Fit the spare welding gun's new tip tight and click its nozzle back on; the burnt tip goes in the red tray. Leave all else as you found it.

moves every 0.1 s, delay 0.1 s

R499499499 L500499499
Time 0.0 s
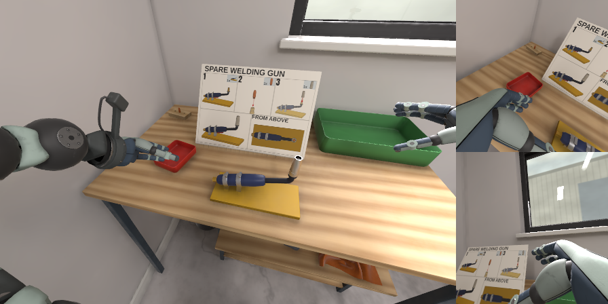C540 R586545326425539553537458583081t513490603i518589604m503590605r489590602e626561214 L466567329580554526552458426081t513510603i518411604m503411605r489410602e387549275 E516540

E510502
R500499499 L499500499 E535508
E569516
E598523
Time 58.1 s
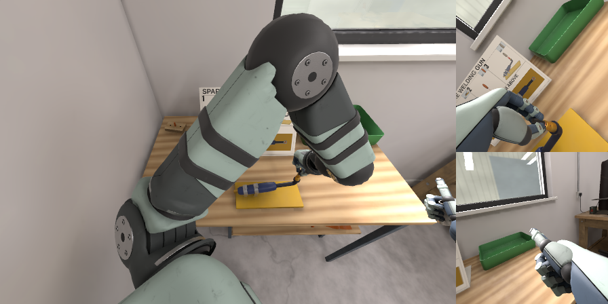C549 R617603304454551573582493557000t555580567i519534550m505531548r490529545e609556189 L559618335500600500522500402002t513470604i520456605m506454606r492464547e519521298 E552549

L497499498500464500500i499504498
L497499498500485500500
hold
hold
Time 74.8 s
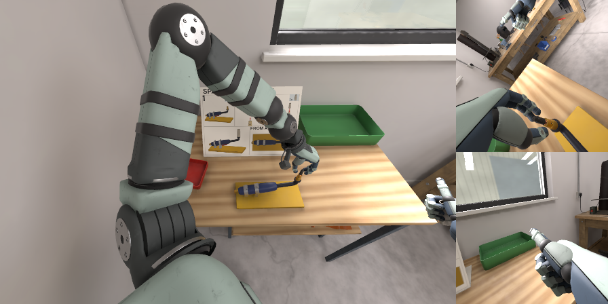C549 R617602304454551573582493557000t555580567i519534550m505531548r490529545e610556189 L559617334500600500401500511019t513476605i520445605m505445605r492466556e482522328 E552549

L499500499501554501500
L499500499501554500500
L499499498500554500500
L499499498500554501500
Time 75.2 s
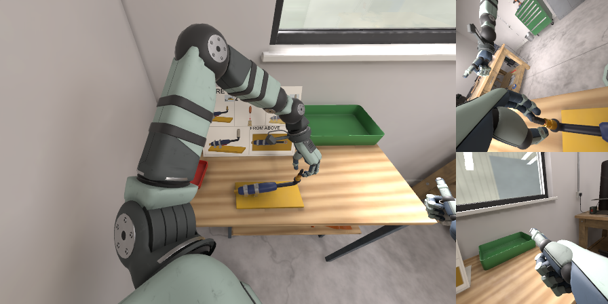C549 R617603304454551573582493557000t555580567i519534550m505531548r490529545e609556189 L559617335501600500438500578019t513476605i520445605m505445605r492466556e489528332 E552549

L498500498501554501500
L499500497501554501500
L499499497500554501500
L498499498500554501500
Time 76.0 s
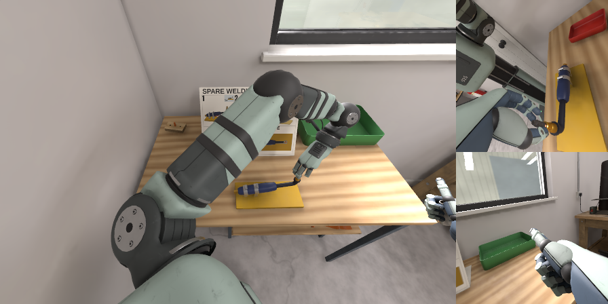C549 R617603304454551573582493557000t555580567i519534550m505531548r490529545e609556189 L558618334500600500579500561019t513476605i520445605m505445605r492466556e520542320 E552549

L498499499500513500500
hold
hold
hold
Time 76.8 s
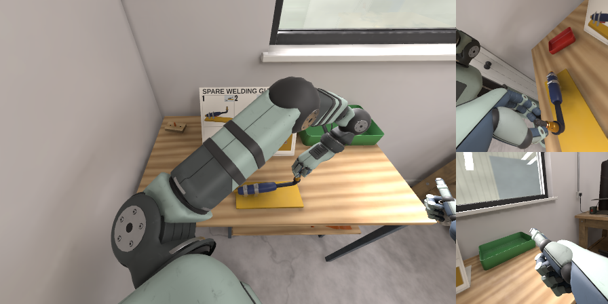C549 R617603304454551573582493557000t555580567i519534550m505531548r490529545e609556189 L559617334500600500589500545014t513473605i520447605m505448605r492466556e525542315 E552549

L497500500500497500500t500495500i500504500m500505500
L498500500500496500500t500500499i500504500m500505500
L498499500500495500500t500500499i500504500m500505500
L498500499500492500500i500504500m500505500
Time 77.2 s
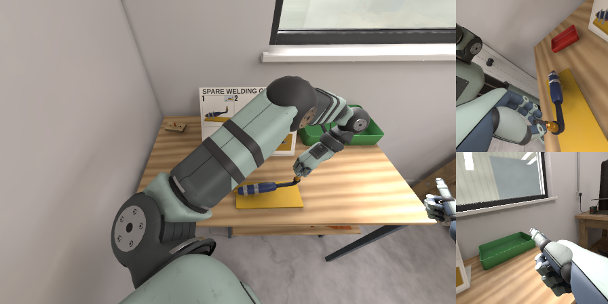C549 R617603304454551573582493557000t555580567i519534550m505531548r490529545e609556189 L559618334500600500587500549007t512472605i520451605m506453605r492466556e524542316 E552549

L498500499500485500500i500504500m500504500
L498500500500470499500t501500500i500505500m500500499
L497499501500456499500i500503500m500501499
L497499502499449499500t501495499i499501499m499503498r500500499
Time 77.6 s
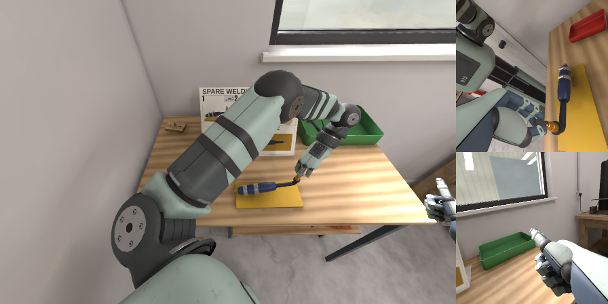C549 R617603304454551573582493557000t555580567i519534550m505531548r490529545e609556189 L559618334500600500567500574005t512473604i520455606m506455605r492466556e520541321 E552549

L497499501499447499500t501491497i499502498m499506497r500500497
L498499501500447499500t501490497i499502498m499507497
L498499501500447500500i499503499m500508497
L498499501499447500500i499502499m500509496r500500498
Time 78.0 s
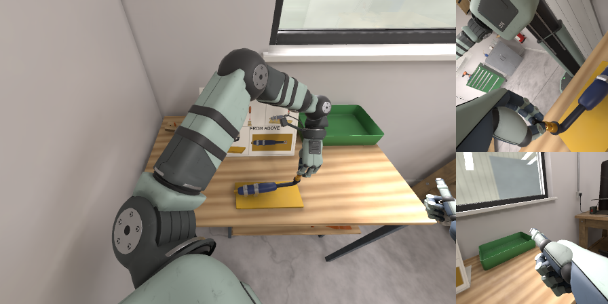C549 R617603304454551573582493557000t555580567i519534550m505531548r490529545e609556189 L559618334500600500497500600002t513470603i520457604m505454606r492466553e506536330 E552549

L498499501499447499500m499510495r500500498
L497499502500447499500t500493498m499509496r500500498e461486505
L497499502500447499500m499510495r500500498
L498499502500447500500m499509495r500500498
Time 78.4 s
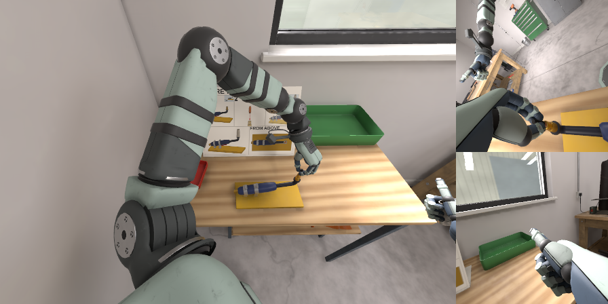C549 R617603304454551573582493557000t555580567i519534550m505531548r490529545e609556189 L559617334500600500422500562002t513469603i519456604m506454607r492466550e485528333 E552549

L497499501500447500500m499510495r500500498
L497499501500447500500r500499498
L497499501500447499500
L497499501500449500500i499504499
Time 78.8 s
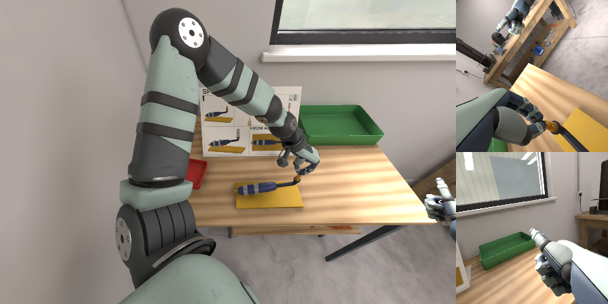C549 R617603304454551573582493557000t555580567i519534550m505531548r490529545e609556189 L559617334500600499400500500002t514469603i520455605m506454606r492465548e480523330 E552549

L497498500500449500500r500499499
L498498500500449500500t498495498
L498499499500450500500
L497499499500449500500m498511494
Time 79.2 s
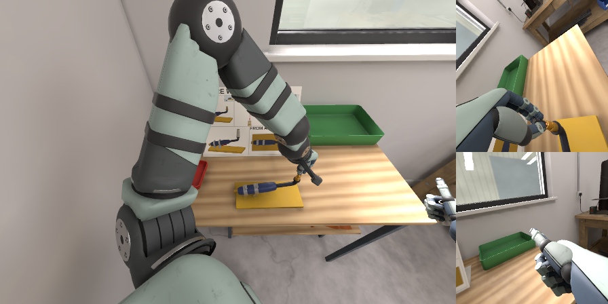C549 R617603304454551573582493557000t555580567i519534550m505531548r490529545e609556189 L559617334500600499426499432002t513470604i520455605m506454606r492464547e492515317 E552549

L497499499500448500500
L497499499500448500500
L497499499500447500500t501491497m501506497
L497499499500447500500i499505498m501504499
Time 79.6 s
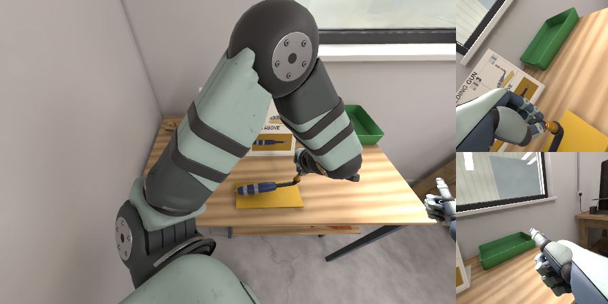C549 R617603304454551573582493557000t555580567i519534550m505531548r490529545e609556189 L558617335500600500503500400000t513469603i520455605m504458604r492464547e514518300 E552549

L497499499499448500500
L497498499499465500500
L497497499500485500500t499492498
Lt499494498m500503498
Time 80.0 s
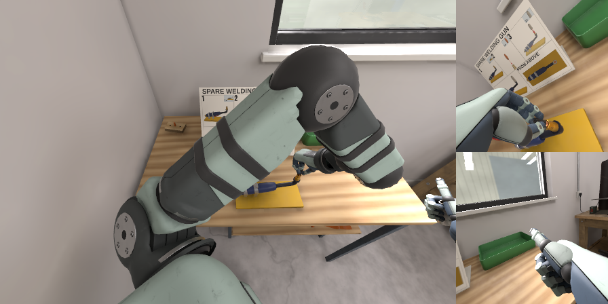C549 R617603304454551573582493557000t555580567i519534550m505531548r490529545e608556189 L558617334500600500551500414000t514469603i520455605m505458605r492464547e522525297 E552549

L497497499t499492498m500504498
Lt499492497
hold
Lt499493497i498505498m500504498
L497499499500504500500t499497499i499502499m500502499
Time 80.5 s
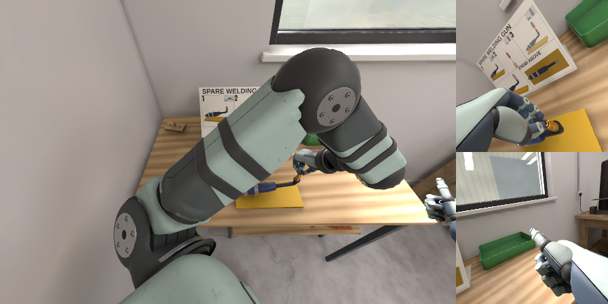C549 R616603304454551573582493557000t555580567i519534550m505531548r490529545e609556189 L558617334500600500553500415000t514469604i520455605m505458605r492464547e523525297 E552549

L497500499500509500500t500501500i501500500m500499500
L498501500500524500500i500499500
L498501500500541500500t500501500m500499500
L499500500500550500500t500501500i499499500m500498500
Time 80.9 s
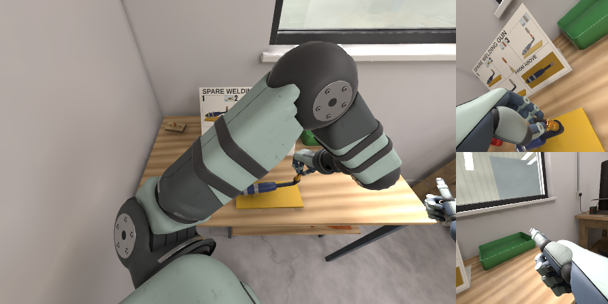C549 R617603304454551573582493557000t555580567i519534550m505531548r490529545e609556189 L558617335500600500538500408003t514470604i521453606m505457605r492464547e521523298 E552549

L499499500501551500500t500502500i500498499m500497500e468483519
L499499500501551500500t500506500i500494499m500491500r500501502
L499499501500551500500t499506500i500492499m500486500r500501504
L498499501500551500500i499493500m500486500r500501504
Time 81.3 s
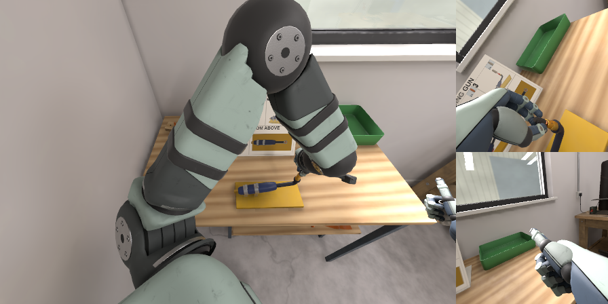C549 R617603305454551573582493557000t555580567i519534550m505531548r490529545e609556189 L558617334499600500465500406009t514473604i521450605m505454605r492464547e507515305 E552549

L498499501501552500500t499501501i499498501m500494500r500501505
L498500502501552500500m500501500r500501504
L498500502501551500500i500502500r500501503
L498500501501552500500r500500502
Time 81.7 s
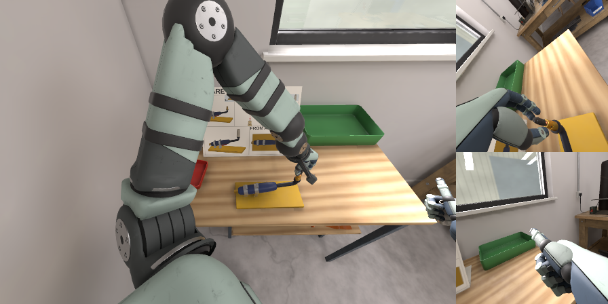C549 R617603304454551573582493557000t555580567i519534550m505531548r490529545e609556189 L559617334499600500411499455021t513477605i520444606m505443605r492466553e488517321 E552549

L499499499501552500500m500501500
L500499499501552500500
L500500499501552500500
L499500499501552501500
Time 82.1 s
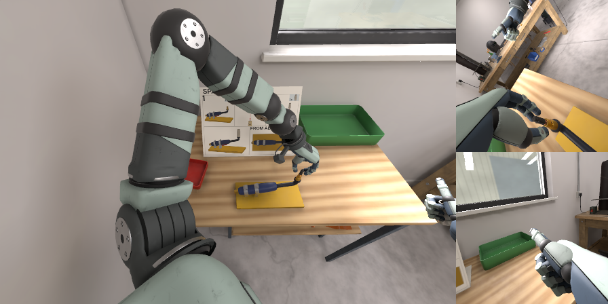C549 R617603304454551573582493557000t555580567i519534550m505531548r490529545e609556189 L559617334500600500404500528019t513476605i520445605m505445605r492466555e482524331 E552549

L499500499501552501500
L499500498500552501500
L499500498500551501500
L499499498501551500500
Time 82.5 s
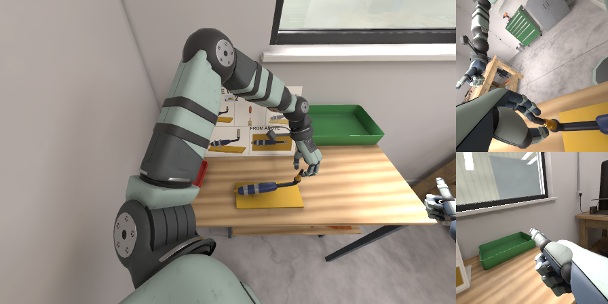C549 R617603304454551573582493557000t555580567i519534550m505531548r490529545e609556189 L559617335500600500450500587019t513476605i520445605m505445605r492466555e493531332 E552549

L498499497501550500500
L498499498500534501500
L498499498500514501500
L498499499
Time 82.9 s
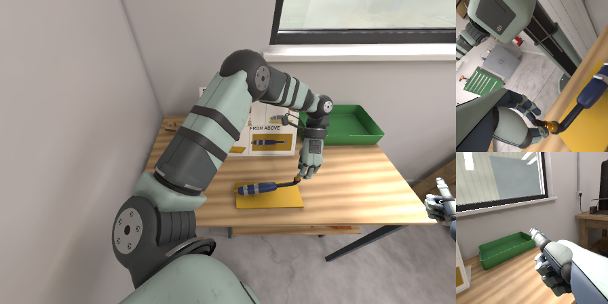C549 R617603304454551573582493557000t555580567i519534550m505531548r490529545e609556189 L558617334500600500514500599019t513476605i520445605m505445605r492466555e507537329 E552549

hold
L498500500t499498499
L499500500500499500500t499494499i500504500m500504500
L499500499500498500500t500495500
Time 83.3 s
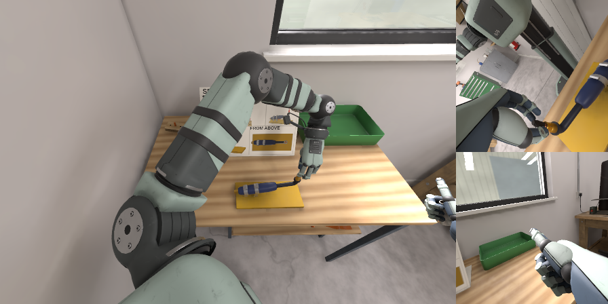C549 R617602304454551573582493557000t555580567i519534550m505531548r490529545e609556189 L559617334500600500517500599018t513476605i520445605m505445605r492466555e508537329 E552549

L499499499500498500500t500496500i500504500m500505500
L498499499500497500500t500497500i500505500m500505500
L498499500500496500500t500496500m500505500
L499499500500496500500t500498500i500505500m500505500
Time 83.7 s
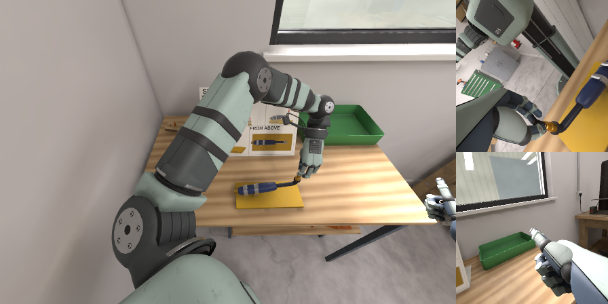C549 R617603304454551573582493557000t555580567i519534550m505531548r490529545e609556189 L559617334500600500514500599008t513471604i520450605m505450605r492466555e507537329 E552549

L499499499500493500500t500501500i500505500m501500500
L499500499500487500500i500505500m500500499
L499500500500473499500t500495498i500501499m500503498
L498499501500458499500t501490497i499501498m499506498r500500498e467488510
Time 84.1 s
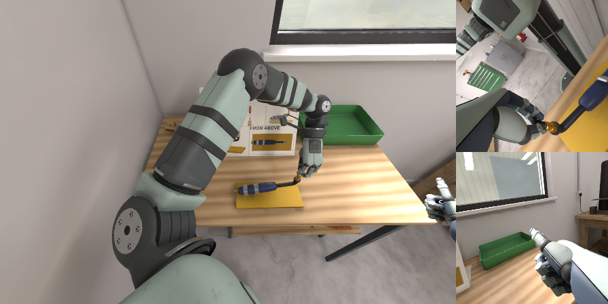C549 R617603304454551573582493557000t555580567i519534550m505531548r490529545e609556189 L559617334499600500502500600005t512471605i520456606m506451606r492466555e505536330 E552549

L498498500499450499500i499501498
L498498500499447499500i499502499m500506498r500500497
L499499500500447499500t501494498m500507497
L499499500500447500500m500508496r500500498
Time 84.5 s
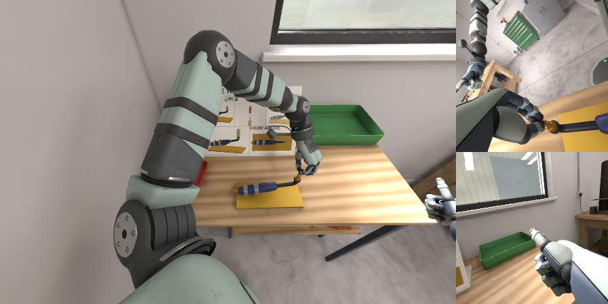C549 R617602304454551573582493557000t555580567i519534550m505531548r490529545e609556189 L559617334500600500438500579001t512467604i520456604m505451606r492466553e490530333 E552549

L500498500500447500500t502493498i499502499m499510495r500500498
L500498501500447499500t502495499i500501500r500500498
L500498501500447499500t502494498r500500498
L500498501500447499500t503493498m500510495r500500498
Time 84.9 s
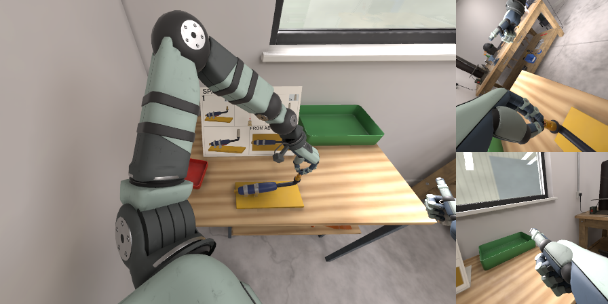C549 R617603304454551573582493557000t555580567i519534550m505531548r490529545e609556189 L558617334499600500401499513000t511467604i519458604m505451606r492466551e481523330 E552549

L500498501500447499500t503493498m500511495r500499498
L501498501500448499500m500510495
L501498501500449499500i500498500r500499499
L500498500500448499500i500497501m499512494r500499499
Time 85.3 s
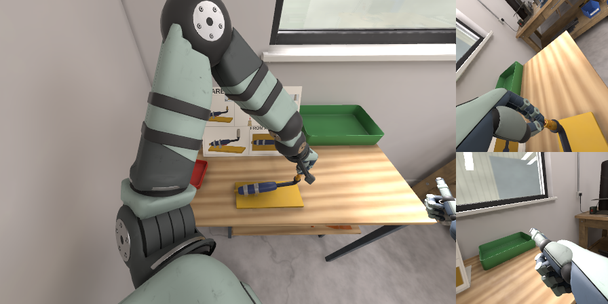C549 R617603305454551573582493557000t555580567i519534550m505531548r490529545e609556189 L558617334500600500419499441000t512466604i519460603m506450606r492465548e492515318 E552549

L499497501500462499500i500496501
L498496501500482500500t503494498i501495502m499510495
L497496501t503495498m499511494
Lt503493498m499512494
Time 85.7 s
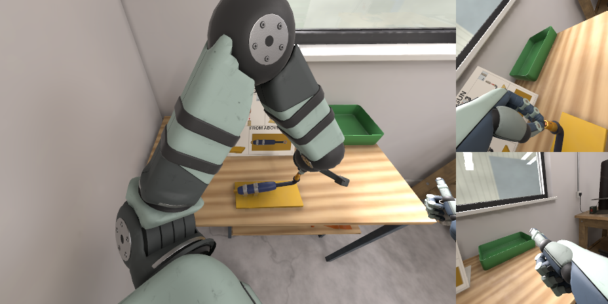C549 R617603305454551573582493557000t555580567i519534550m505531548r490529545e608556190 L558617335500600501460500408000t512466604i519460603m506450606r492464547e505514305 E552549

Lt502492497
Lt500495498m499508496
hold
Lt499496499
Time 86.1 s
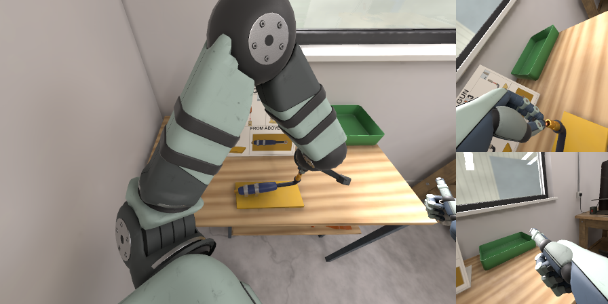C549 R617602304454551573582493557000t555580567i519534550m505531548r490529545e609556189 L559616335500600501460500408000t514466604i520456605m505452606r492464547e506514305 E552549

Li499500500
L499500499t498496499
hold
hold
